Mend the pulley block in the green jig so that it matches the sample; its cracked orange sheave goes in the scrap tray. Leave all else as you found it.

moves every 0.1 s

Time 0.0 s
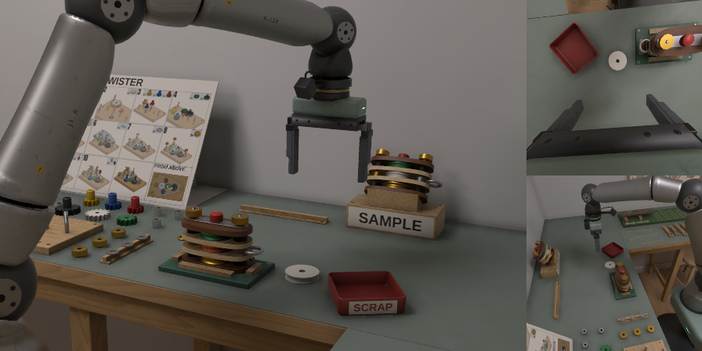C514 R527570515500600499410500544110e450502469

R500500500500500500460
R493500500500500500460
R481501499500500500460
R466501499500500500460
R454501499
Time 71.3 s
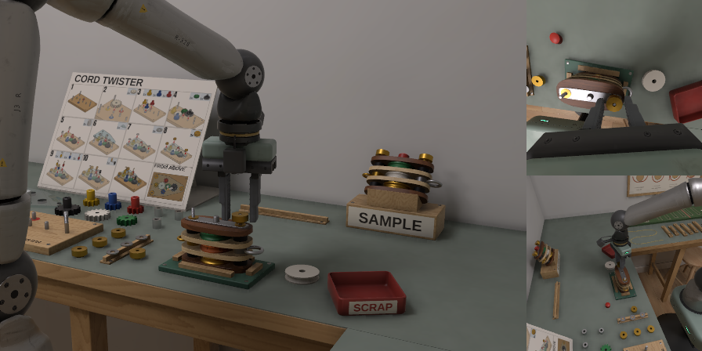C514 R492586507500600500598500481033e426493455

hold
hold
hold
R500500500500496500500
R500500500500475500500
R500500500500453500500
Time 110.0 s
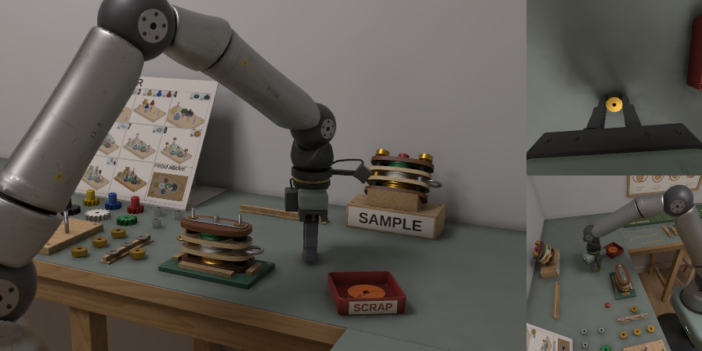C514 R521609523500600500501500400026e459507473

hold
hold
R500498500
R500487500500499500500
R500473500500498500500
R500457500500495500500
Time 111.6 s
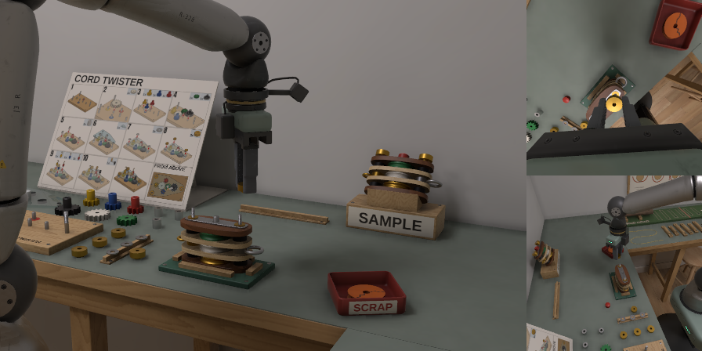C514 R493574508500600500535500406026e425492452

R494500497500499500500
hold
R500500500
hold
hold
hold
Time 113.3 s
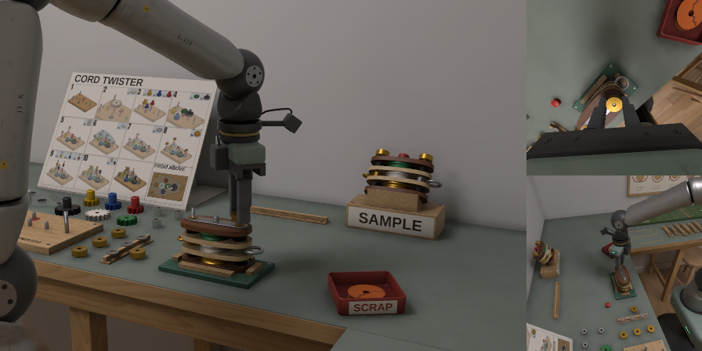C514 R491586507500600500531500405026e427493453

R500501500500549500500
R500501500500557500500
R500501500500558500500
R500501500500559500500
R500501499500559500500
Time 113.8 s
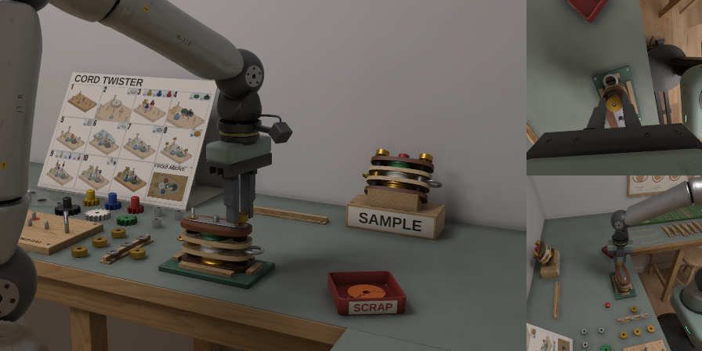C514 R492586507500600500431500428026e427493453

R500501499500559500500
R500501499500558500500
R500501500500558501500
R500501500500559501500
R500501499500559500500
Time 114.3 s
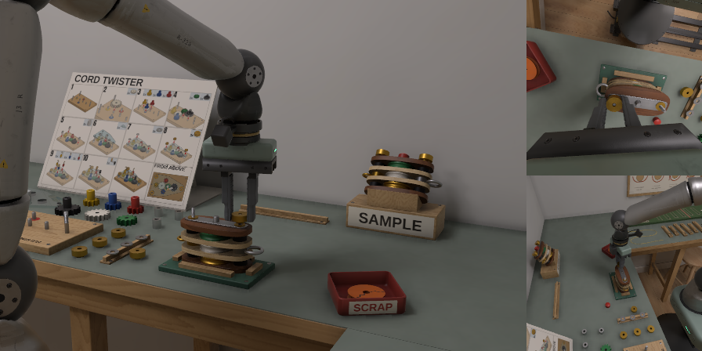C514 R492586507500600500404500529026e427493454

R500501499500558500500
R500501499500558501500
R500501500500559501500
R500501500500559500500
R500501500500559500500
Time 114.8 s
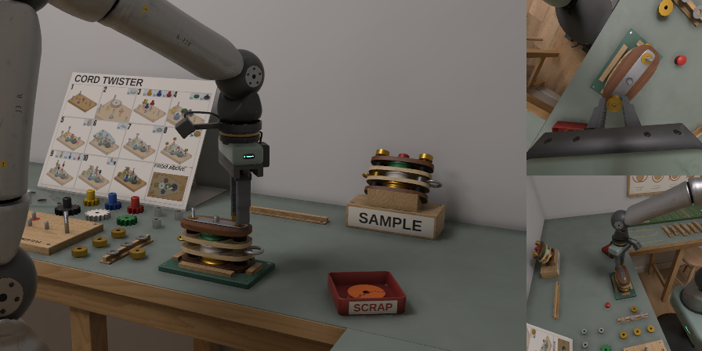C514 R492586507500600500483500599026e427493454

R500501500500558501500
R500501500500558501500
R500501500500559500500
R500501500500559500500
R500501500500558500500
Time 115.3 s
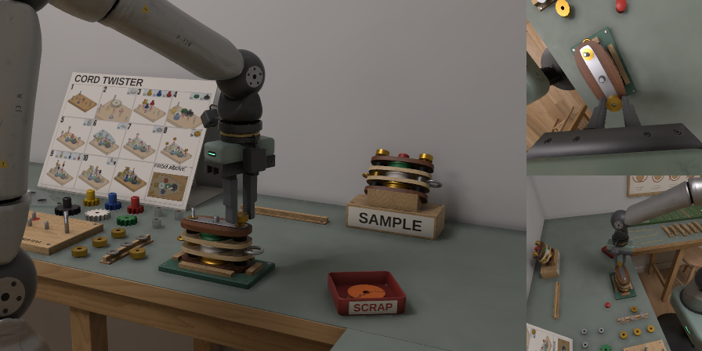C514 R492586507500600500581500559026e427493454

R500501500500554500500
R500501500500534500500
R500501500500512500500
hold
R500501500500501500500
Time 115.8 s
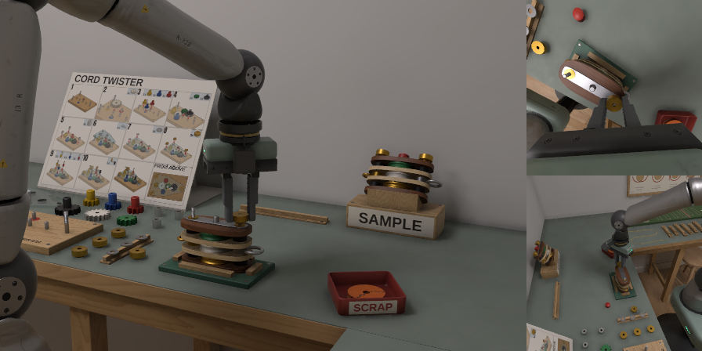C514 R492586507500600500598500522026e427493454

hold
hold
R500502500500500500510
R500502500500500500509
R500501500
hold
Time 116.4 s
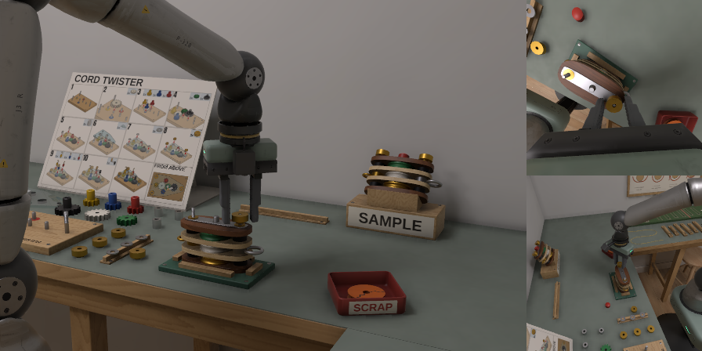C514 R492587507500600500598500522035e427493454

R500499500500496500500
R500500500500476500500
R500500500500455500500
R500500500500446500500
R500499500500445500500
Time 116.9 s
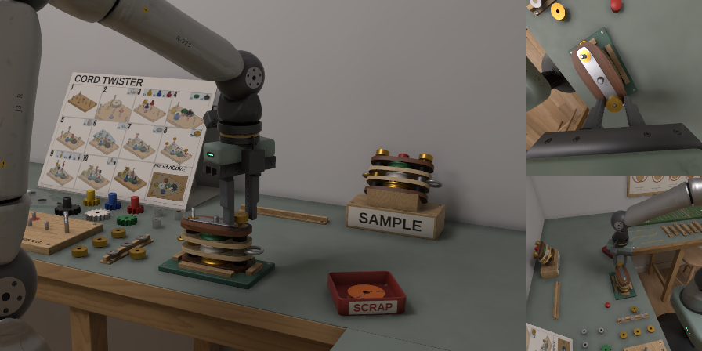C514 R492586507500600500570500571035e427493454

R500499500500444500500
R500500500500444500500
R500500500500444500500
R500500500500445500500
R500500500500444500500
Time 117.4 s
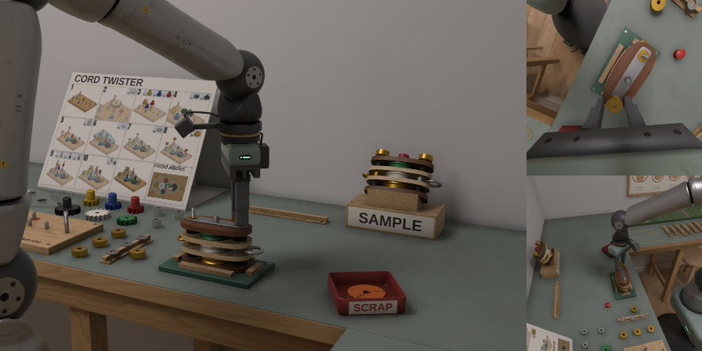C514 R492586507500600500472500596035e427493454

R500500500500444500500
R500500500500444500500
R500500500500444500500
R500500500500444500500
R500499500500444500500
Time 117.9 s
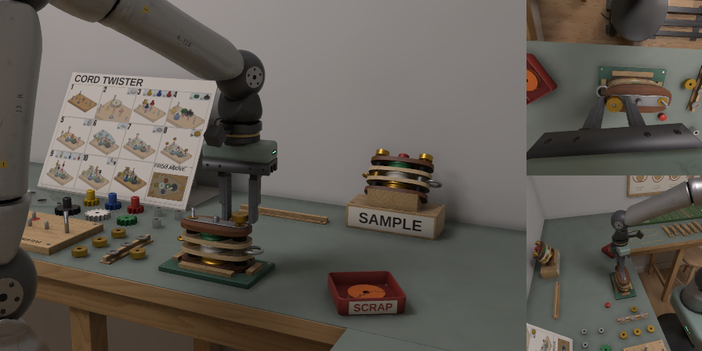C514 R492586507500600500402500521035e427493454

R500499500500445499500
R500500500500445499500
R500500500500444500500
R500500500500444500500
R500500500500444500500
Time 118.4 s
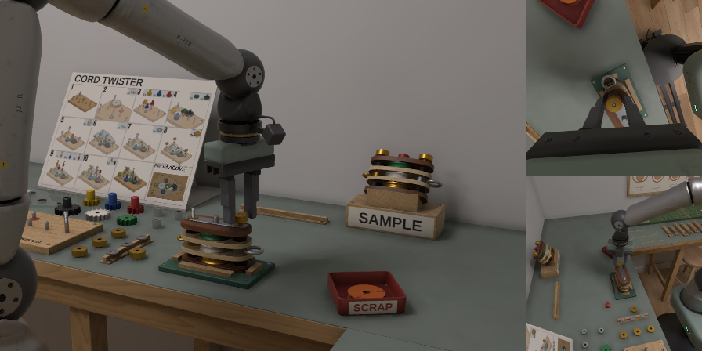C514 R492586507500600500435500424035e427493454

R500500500500444500500
R500500500500445500500
R500499500500448500500
R500500500500468500500
R500500500500489500500
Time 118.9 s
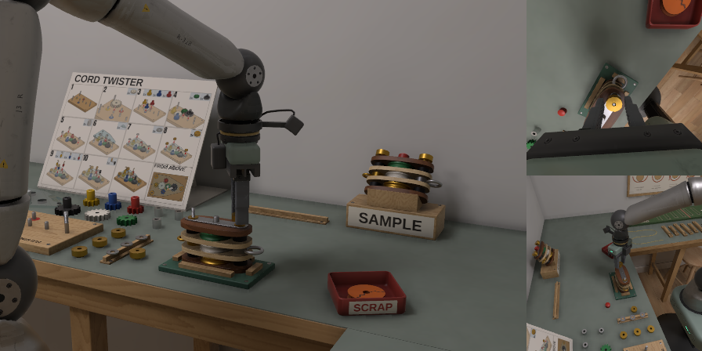C514 R492586507500600500520500402035e427493454

hold
hold
R500500500500500500465
hold
hold
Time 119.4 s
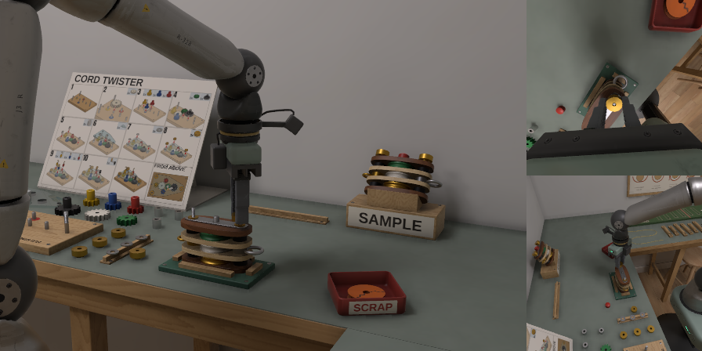C514 R491586507500600500522500402026e427493454

hold
R500500500501504500500
R500500500500525500500
R500500500500547500500
R500500500500556500500
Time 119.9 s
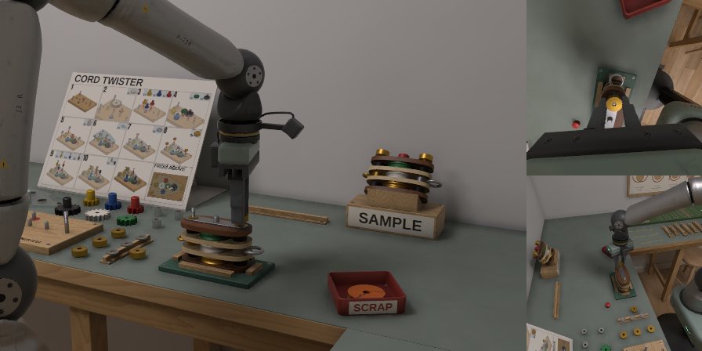C514 R491586507500600500474500403026e427493454

R500500500500557500500
R500500500500557500500
R500500500500558500500
R500500500500558500500
R500500500500558500500
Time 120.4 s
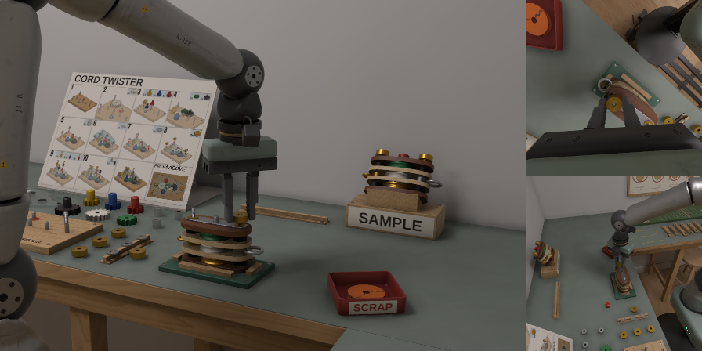C514 R492586507500600500402500479026e427493454

R500500500500558500500
R500500500500558500500
R500500500500558500500
R500500500500558500500
R500501500500557500500
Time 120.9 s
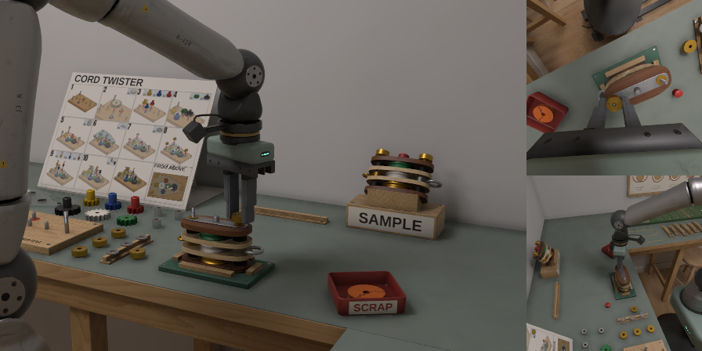C514 R492586507500600500438500578026e427493454

R500501500500558500500
R500501500500558500500
R500501500500557500500
R500501500500557500500
R500501500500558500500
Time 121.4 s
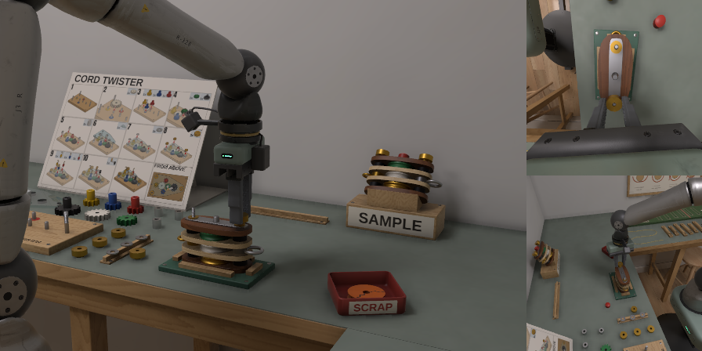C514 R492586507500600500542500591026e427493454

R500501500501558500500
R500501500501558500500
R500501500500558500500
R500501500500554500500
R500501500500533500500
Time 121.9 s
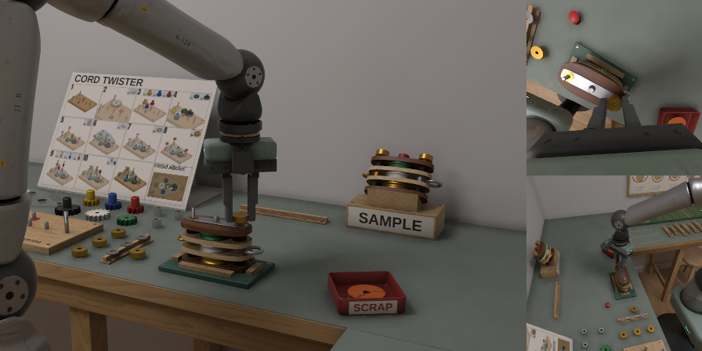C514 R492586507500600500599500511026e426493455

R500501500500511500500
hold
hold
R500501500500499500510
R500501500500499500509
hold
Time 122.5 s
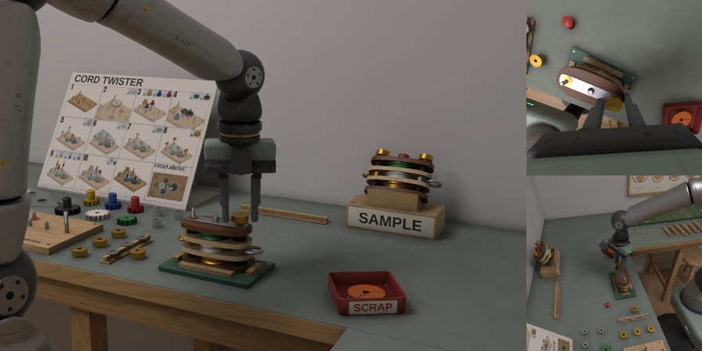C514 R492586507500600500600500507035e426493455

R500499500500500500500
R500499500500487500500
R500500500500464500500
R500500500500449500500
R500500500500445500500
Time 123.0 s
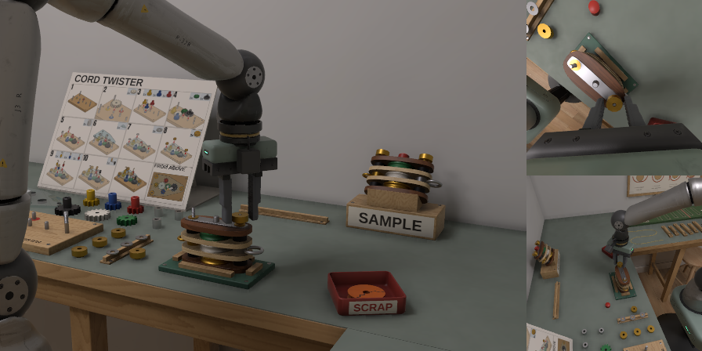C514 R492586507500600500586500551035e426493455

R500500500500445500500
R500500500500444500500
R500500500500444500500
R500500500500444500500
R500500500500444500500
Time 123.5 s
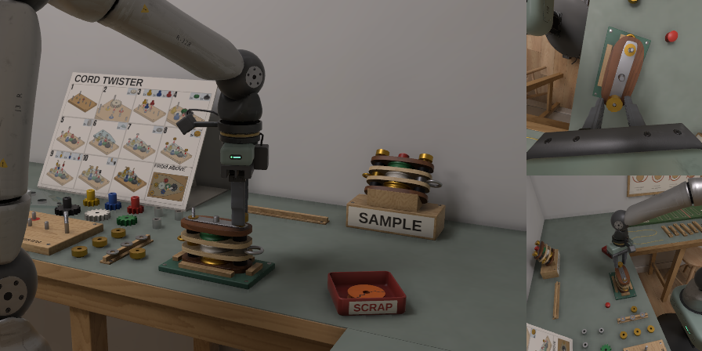C514 R491586507500600500497500600035e426493454

R500500500500444500500
R500500500500444500500
R500500500500444500500
R500500500500444500500
R500500500500444499500
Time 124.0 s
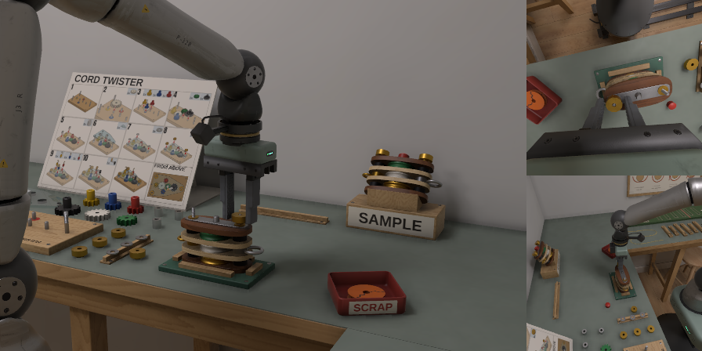C514 R491586507500600500411500545035e427493454

R500500500501445499500
R500500500500444500500
R500500500500444500500
R500500500500444500500
R500500500500444500500
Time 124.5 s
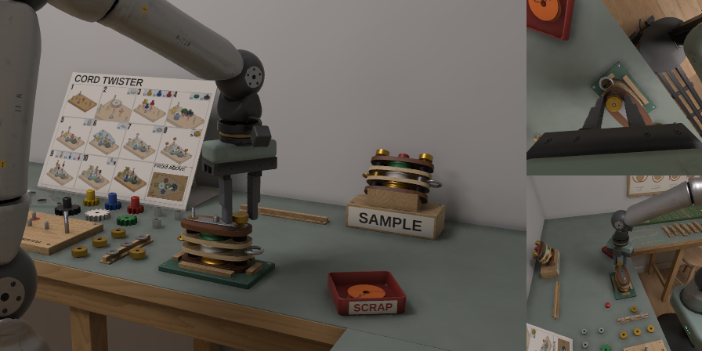C514 R491586507500600500418500443035e427493454

R500500500500444500500
R500500500500444500500
R500500500500444499500
R500500500500457499500
R500500500500480500500
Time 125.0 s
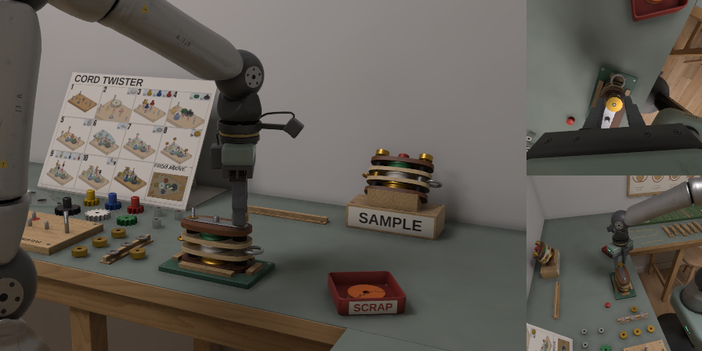C514 R492586507500600500503500400035e427493454

hold
hold
hold
R500500500500500500465
hold
hold
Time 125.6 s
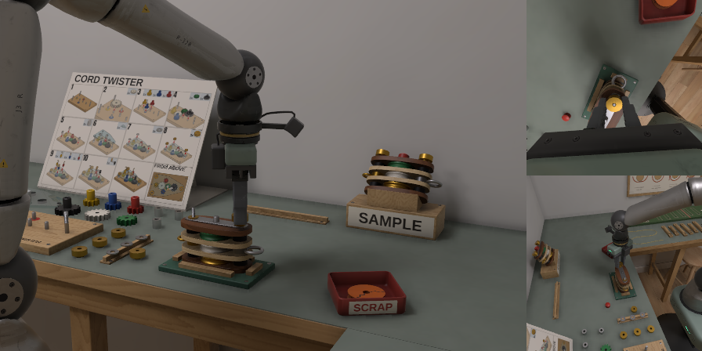C514 R492586507500600500507500400026e427493454

hold
R500500500500513500500
R500500500500537500500
R500500500500553500500
R500500500500557500500
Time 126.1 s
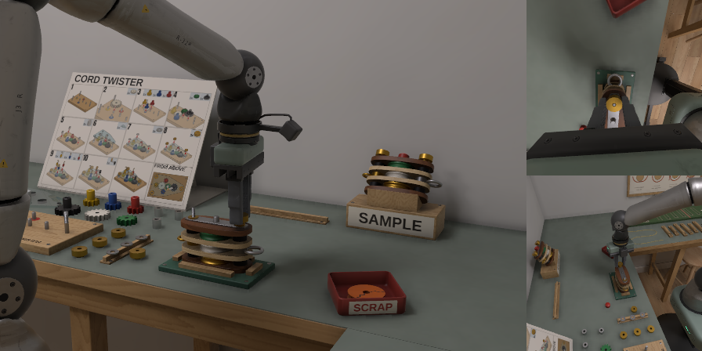C514 R492586507500600500460500408026e427493454

R500500500500558500500
R500500500500558500500
R500500500500558500500
R500500500500557500500
R500500500500558500500
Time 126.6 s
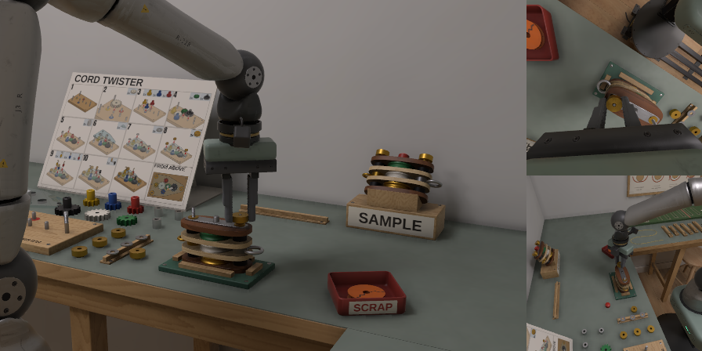C514 R492586507500600500400500494026e427493454

R500500500500558500500
R500500500500558500500
R500500500500558500500
R500500500501558500500
R500500500501557500500
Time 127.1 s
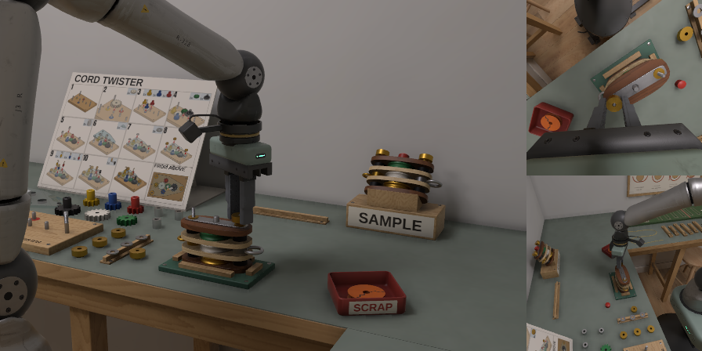C514 R492586507500600500441500581026e426493454

R500500500500557501500
R500500500500558501500
R500500500500558500500
R500500500500558500500
R500500500500558500500
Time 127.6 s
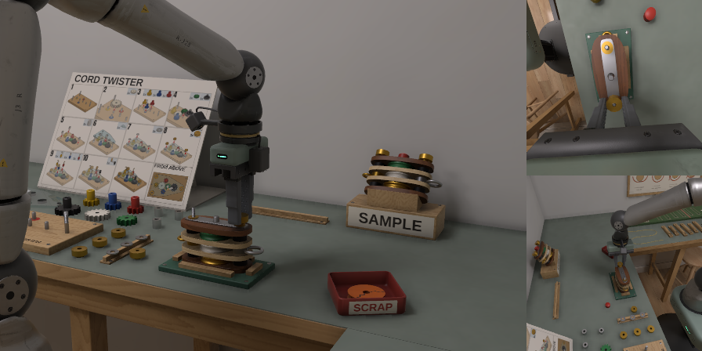C514 R492586507500600500555500584026e426493455

R500500500500558500500
R500500500500557500500
R500500500500558500500
R500500500500558500500
R500500500500558500500
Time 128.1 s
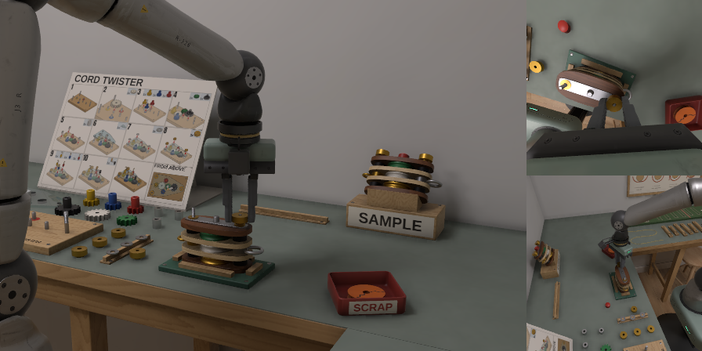C514 R492586507500600500599500488026e426493455

R500500500500545500500
R500500500500521500500
hold
hold
R500500500500500500510
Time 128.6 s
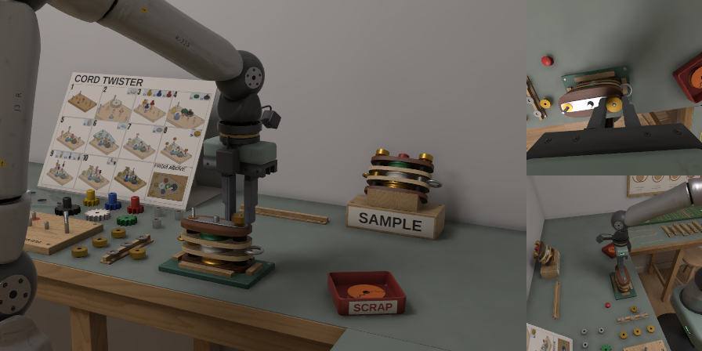C514 R492586507500600500586500450026e426493455

hold
hold
hold
R500500500500496500500
R500500500500477500500
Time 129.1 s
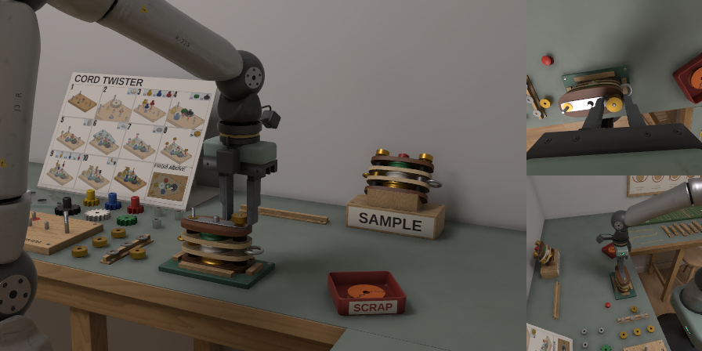C514 R492586507500600500588500452036e426493455

R500500500500456500500
R500500500500446500500
R500500500500445500500
R500500500500445500500
R500500500500445500500
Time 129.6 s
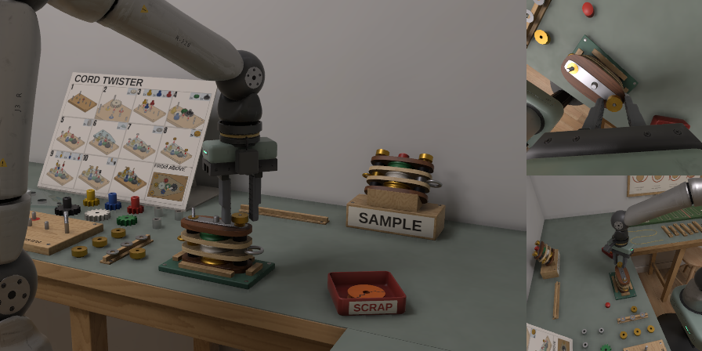C514 R492586507500600500590500544036e426493455

R500500500500445500500
R500500500500445500500
R500500500500445500500
R500500500500444500500
R500500500500445500500
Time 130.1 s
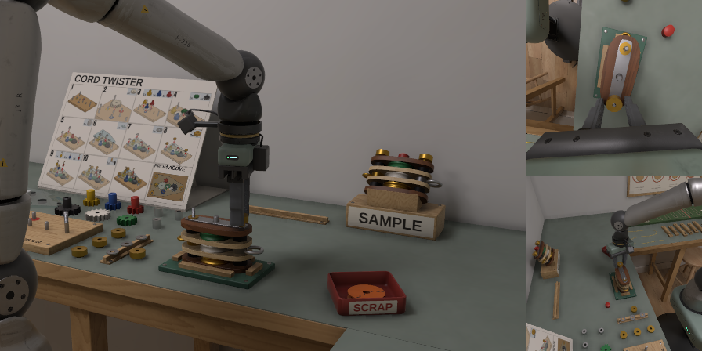C514 R492586507500600500505500600036e426493455

R500500500500445500500
R500500500500445500500
R500500500500445500500
R500500500500445500500
R500500500500445500500
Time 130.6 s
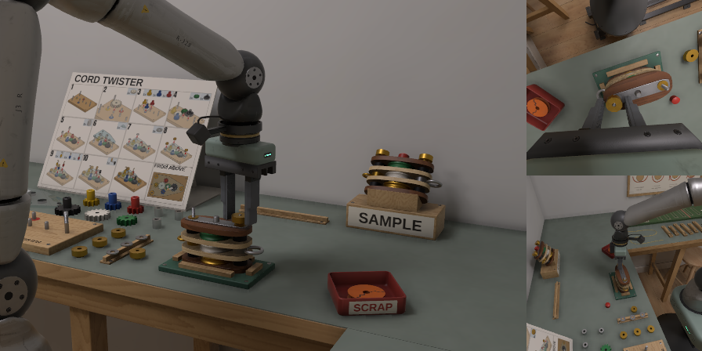C514 R492586507500600500416500554036e427493455

R500500500500444500500
R500500500500444500500
R500500500500445499500
R500500500501445499500
R500500500500445500500
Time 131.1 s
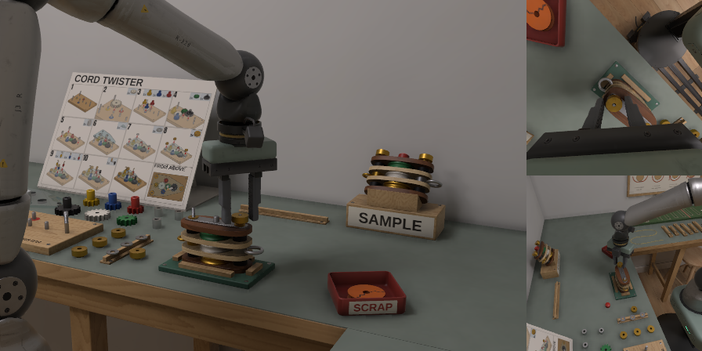C514 R492586507500600500412500453036e426493454

R500500500500445500500
R500500500500445500500
R500500500500445500500
R500500500500445500500
R500500500500449500500
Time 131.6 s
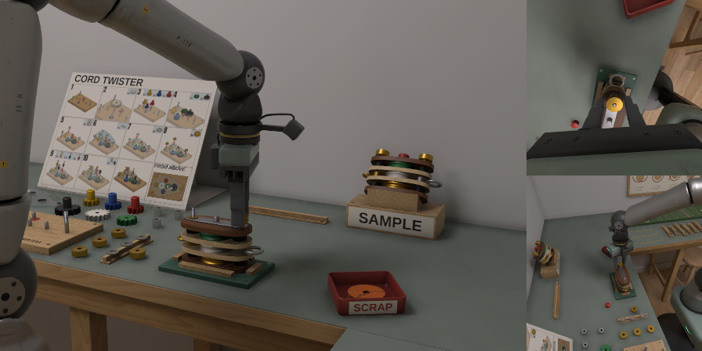C514 R492586507500600500498500400036e427493454

R500500500500468500500
hold
hold
hold
R500500500500500500464
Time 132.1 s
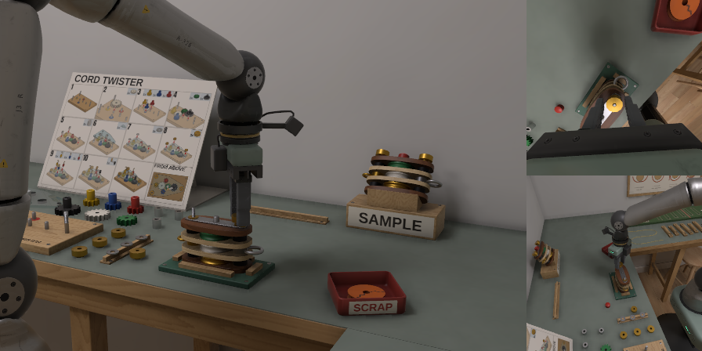C514 R492586507500600500526500403036e427493454

hold
hold
hold
R500500500500513500500
R500500500500537500500
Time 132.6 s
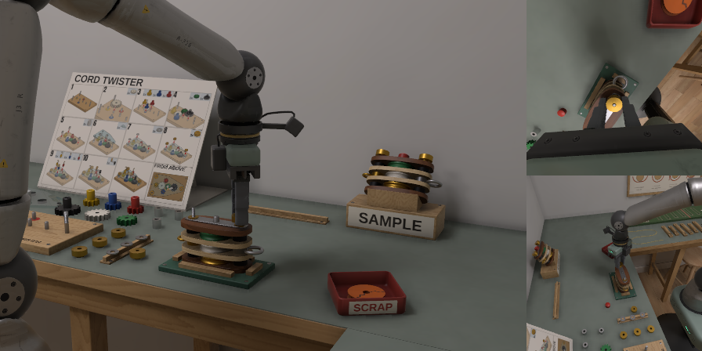C514 R492586507500600500510500400026e427493454

R500500500500553500500
R500500500500557500500
R500500500500557500500
R500500500500558500500
R500500500500558500500
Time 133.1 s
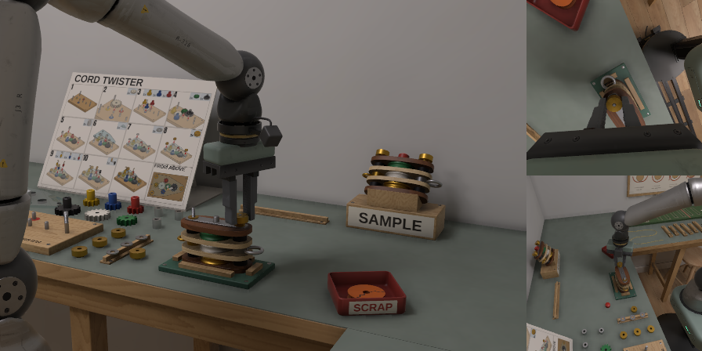C514 R492586507500600500416500445026e427493454

R500500500500558500500
R500500500500558500500
R500500500500558501500
R500500500500558501500
R500500500500557500500
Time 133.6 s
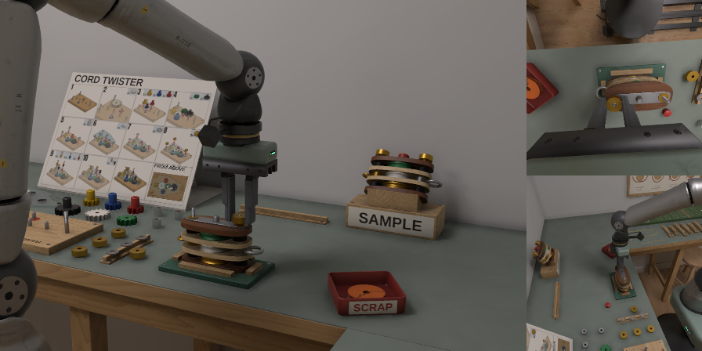C514 R492587507500600500414500550025e426493455

R500500500500557500500
R500500500500558500500
R500500500500558500500
R500500500500558501500
R500500500500558501500
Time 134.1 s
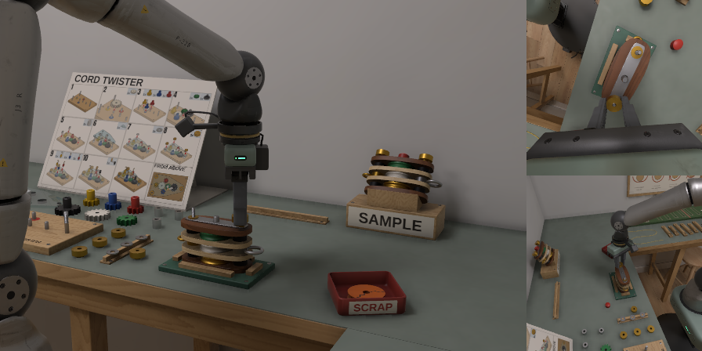C514 R492587507500600500506500600025e426493455

R500500500500558500500
R500500500500557500500
R500500500500557500500
R500500500500558500500
R500501500500558500500
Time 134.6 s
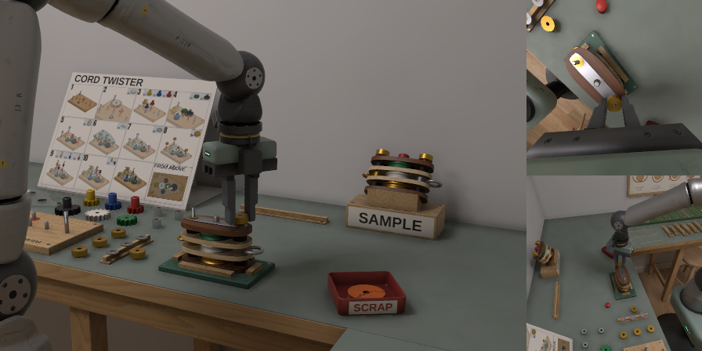C514 R492587507500600500592500539025e426493455

R500501500500558500500
R500501500500558500500
R500501500500545500500
R500500500500521500500
hold
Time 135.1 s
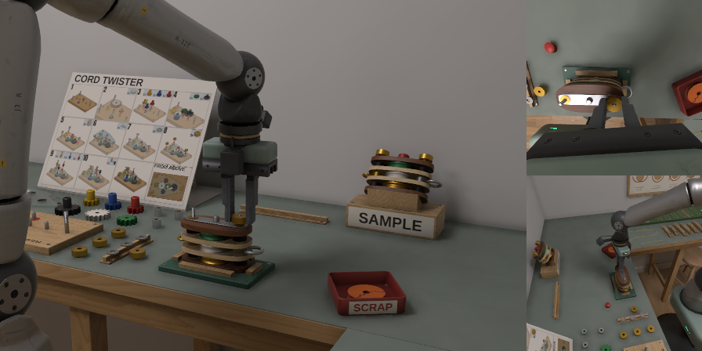C514 R492587507500600500594500467025e426493455

hold
R500500500500500500510
hold
hold
hold
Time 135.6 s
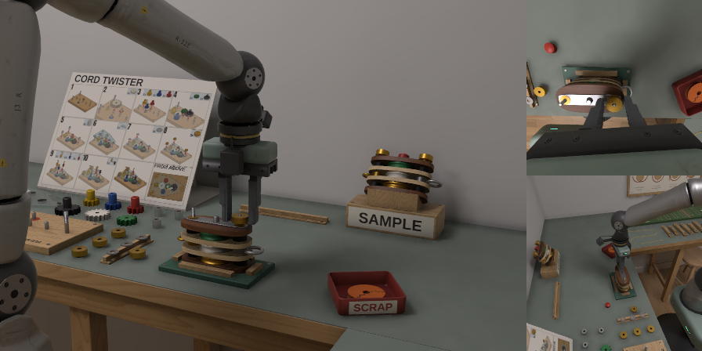C514 R492587507500600500594500467035e426493455

R500500500500496500500
R500500500500476500500
R500500500500456500500
R500500500500447500500
R500500500500445500500
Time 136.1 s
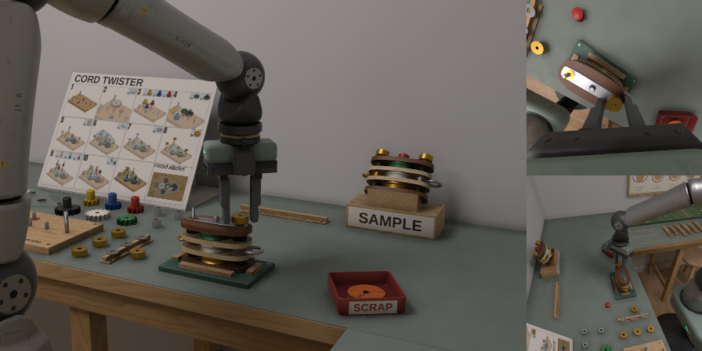C514 R492587507500600500595500532035e426493455

R500500500500444500500
R500500500500445500500
R500500500500445500500
R500500500500445500500
R500500500500445500500
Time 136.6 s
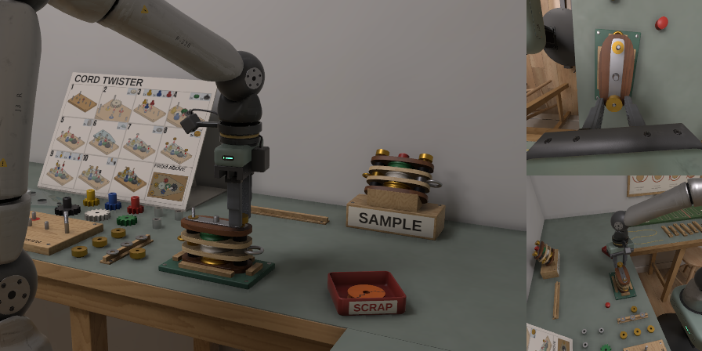C514 R492587507500600500518500598035e426493455

R500500500500445500500
R500500500500445500500
R500500500500445500500
R500500500500445500500
R500500500500444500500
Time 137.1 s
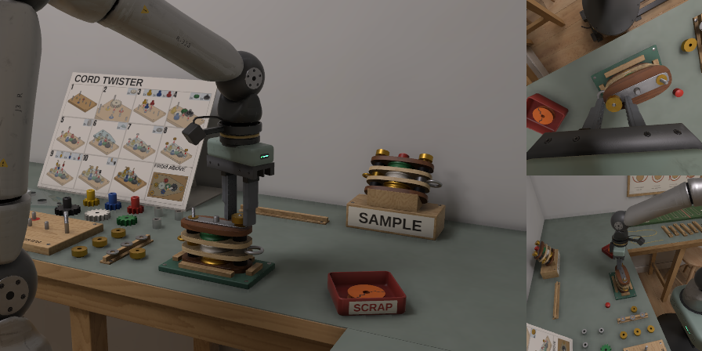C514 R492587507500600500423500564035e426493455

R500500500500444500500
R500500500500445500500
R500500500500445500500
R500500500500445500500
R500500500500445499500
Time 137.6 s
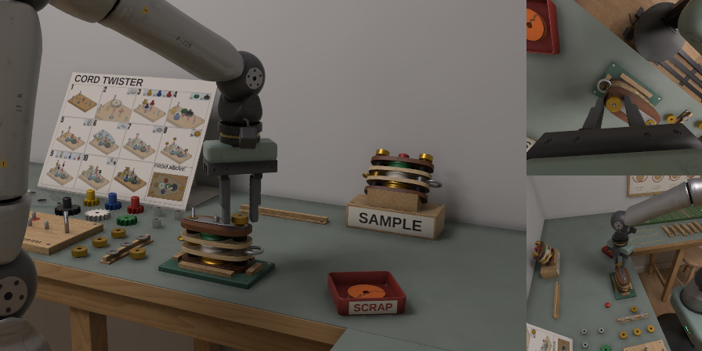C514 R492587507500600500407500465035e427493455

R500500500500445499500
R500500500500445500500
R500500500500445500500
R500500500500445500500
R500500500500445500500
